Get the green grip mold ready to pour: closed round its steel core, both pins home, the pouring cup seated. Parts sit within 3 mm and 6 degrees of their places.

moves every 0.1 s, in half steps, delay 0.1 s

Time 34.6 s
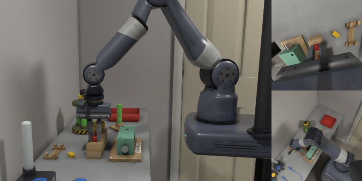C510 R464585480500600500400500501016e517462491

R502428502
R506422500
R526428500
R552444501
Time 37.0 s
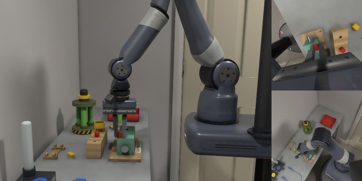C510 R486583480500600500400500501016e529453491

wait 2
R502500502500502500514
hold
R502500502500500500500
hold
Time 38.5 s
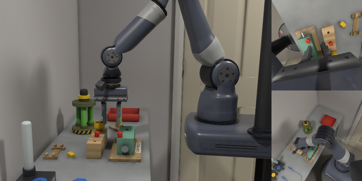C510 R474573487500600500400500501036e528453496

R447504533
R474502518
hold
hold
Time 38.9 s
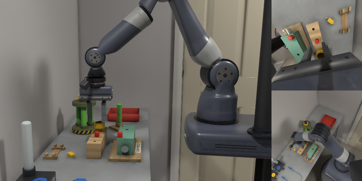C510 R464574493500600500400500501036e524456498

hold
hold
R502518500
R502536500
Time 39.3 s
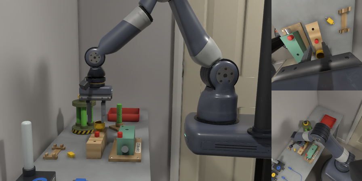C510 R464574492500600500400500501036e524456498

R502544500
R502540500
R502536502
R502528502
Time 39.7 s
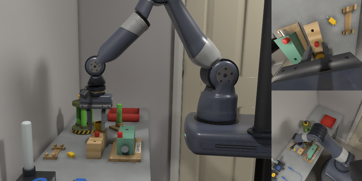C510 R464584492500600500400500501036e517461498

R502516502
hold
hold
R502498500500500500464
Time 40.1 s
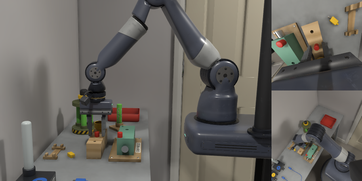C510 R464587492500600500400500501036e516462498

hold
hold
hold
hold
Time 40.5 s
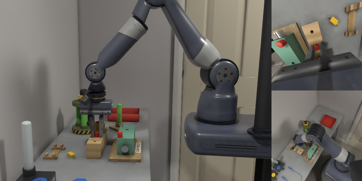C510 R465587492500600500400500501017e516462497

hold
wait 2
R502474502
R502446502
R500426500
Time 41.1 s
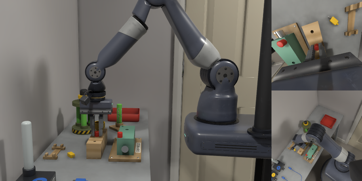C510 R465583492500600500400500501016e519459498

R504422502
R518430514
R535444531
R551470545
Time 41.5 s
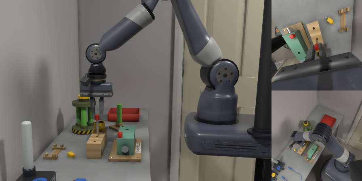C510 R467568494500600500400500501016e531452500

R563494555
R569504557
R565504553500500500500
R551504541
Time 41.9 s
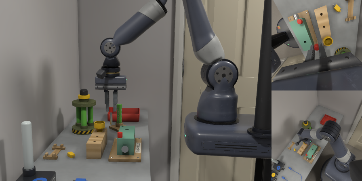C510 R479566504500600500400500501016e538448504

R535502529
R518500516
hold
hold
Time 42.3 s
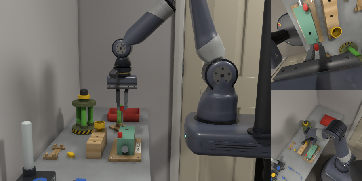C510 R487567511500600500400500501016e543446506

hold
hold
R500508502
R500518502
R502524502
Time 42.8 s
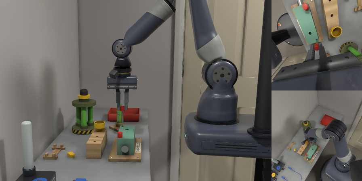C510 R487568511500600500400500501016e541446506

R502526502
R502530500
R500534500
R502538500
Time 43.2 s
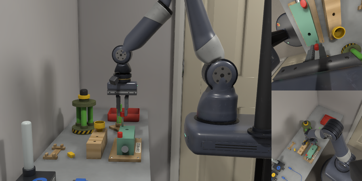C510 R487575511500600500400500501016e536449507

R502538500
R502532500
R500524502
R500512502
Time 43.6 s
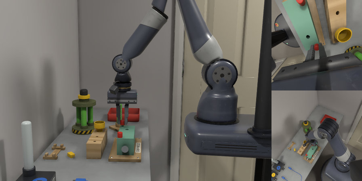C510 R487583511500600500400500501016e530452507

hold
hold
R500502500500500500514
hold
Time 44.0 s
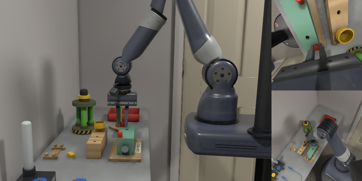C510 R487583511500600500400500501022e529452507

hold
hold
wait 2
R502480502
R498460500500500500534
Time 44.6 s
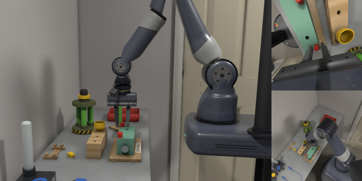C510 R487584511500600500400500501030e529452507

R476446498
R450446493
R426464491
R416486488
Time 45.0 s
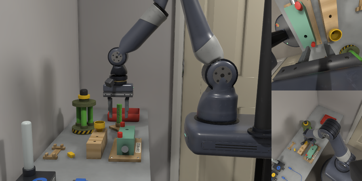C510 R479572510500600500400500501058e533450506

R426496489
R448498491
R474498498
hold
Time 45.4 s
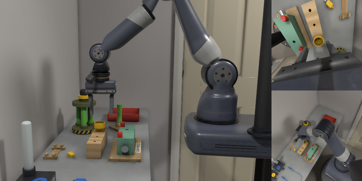C510 R466571508501600500400501501064e526454506

hold
hold
R502516500
R502534500
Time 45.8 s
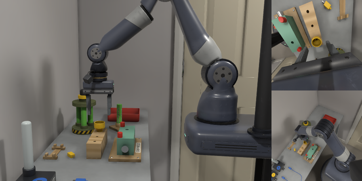C510 R465572508500600500400500501064e525455506

R502540500
R502536500
R502532500
R502526500
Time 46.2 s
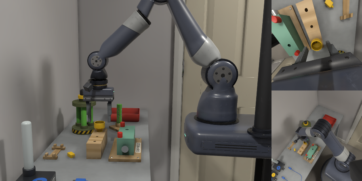C510 R465579508500600500400500501064e521458506

R502516500
hold
hold
R502498502500500500460
R502498502500500500460
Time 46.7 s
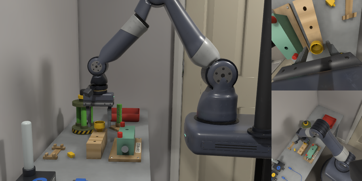C510 R465583508500600500400500501064e518460506

R502498500500500500460
R502500500500500500460
R502500500500500502460
R502500502500500500490
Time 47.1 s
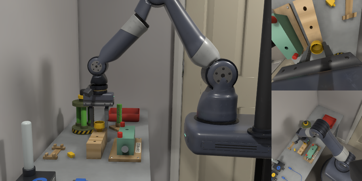C510 R465583508500600500400500501042e519460506

R502500502500500500490
R502500500500500500490
R502500500
hold
hold
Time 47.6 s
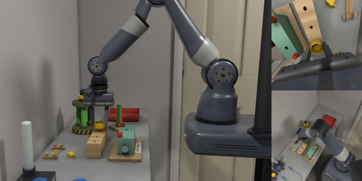C510 R465583508500600500400500501041e519460506

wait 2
R502478502
R504454500
R518438496
R538440493
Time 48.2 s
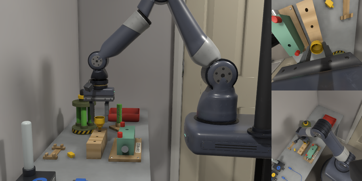C510 R466575507500600500400500501041e524455505

R562454487
R578472481
R582482482
R578484483
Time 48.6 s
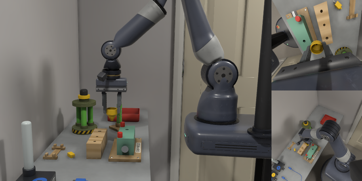C510 R482568504500600500400500501041e539447504

R562488487
R544492491
R522496496
R508498500
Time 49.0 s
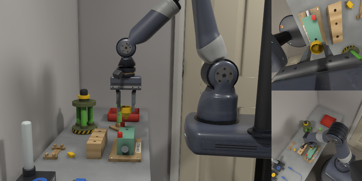C510 R492566501500600500400500501041e547444503

hold
hold
R500516502
R502534502
R502540502
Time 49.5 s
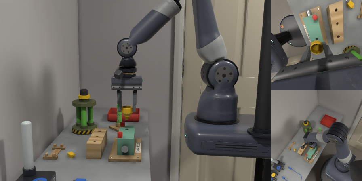C510 R492569502500600500400500501041e544445503

R502538502
R502530502
R500522502
R502520502
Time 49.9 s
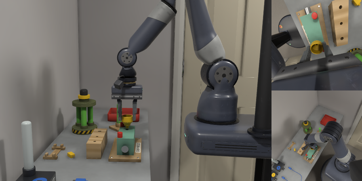C510 R492576502500600500400500501041e539447503

R502516500
R502510500
hold
R500500502
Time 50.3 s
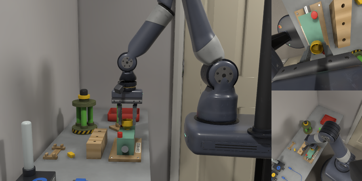C510 R492579502500600500400500501041e536449503

hold
R500498502500500500513
hold
hold
R502500500
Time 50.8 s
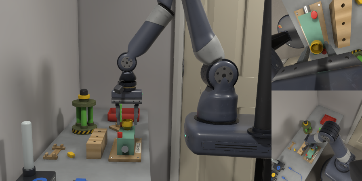C510 R492579502500600500400500501054e536449503

R502496500
R502478500
R500456500500500500526
R500434502
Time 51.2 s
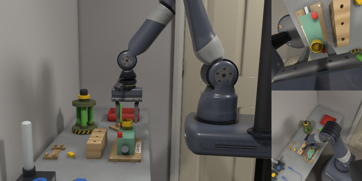C510 R492574502500600500400500501060e540447503

R500420502
R502412502
R502418500
R500434500
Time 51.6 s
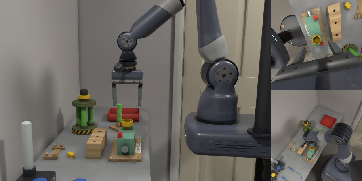C510 R492556502500600500400500501080e555442503

R500454500
R500478502
hold
hold
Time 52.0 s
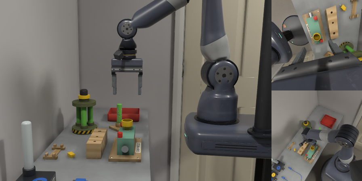C510 R492550502500600500400500501080e559441503

R502500500
hold
hold
hold
hold
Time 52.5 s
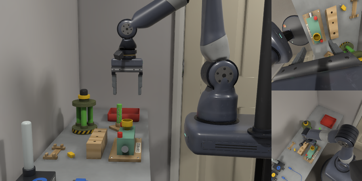C510 R492550502500600500400500501080e559441503

hold
hold
hold
hold
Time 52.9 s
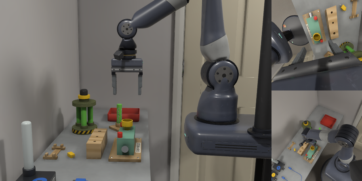C510 R492550502500600500400500501080e559441503

hold
hold
hold
hold
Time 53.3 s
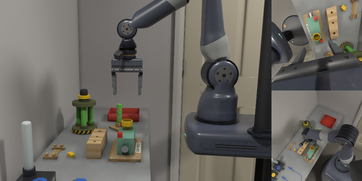C510 R492550502500600500400500501080e559441503

done
